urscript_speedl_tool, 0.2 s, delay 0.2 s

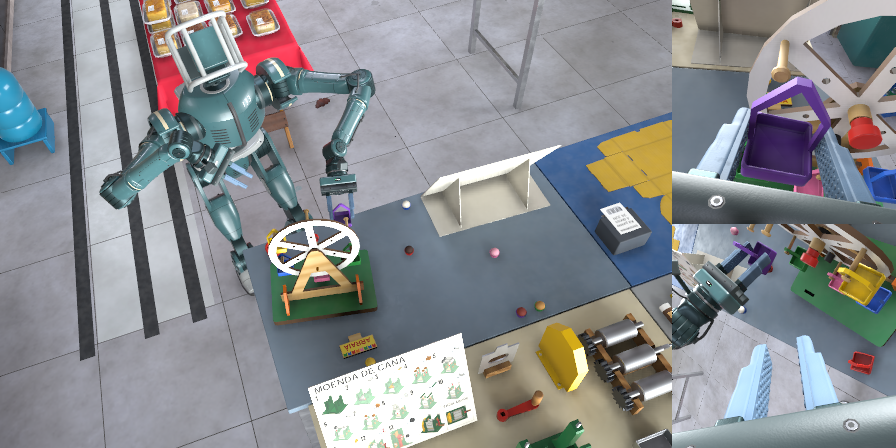R -368 1183 1082, 68 73 0, -50 46 -73, 22. L -103 1345 1061, 7 43 -90, -100 -1 -8, 52. Base. Camera 1631, -7 79 61, 100 9 0

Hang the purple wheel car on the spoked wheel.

speedl(in_tool([0.000, 0.000, 0.000, 0.00, 0.00, 0.00]), a=5) # right
rq_move(203) # right
speedl(in_tool([-0.002, -0.002, -0.001, 0.00, 0.00, 0.00]), a=5) # left
rq_move(144) # left
set_base([0.000, 0.000, 0.00])
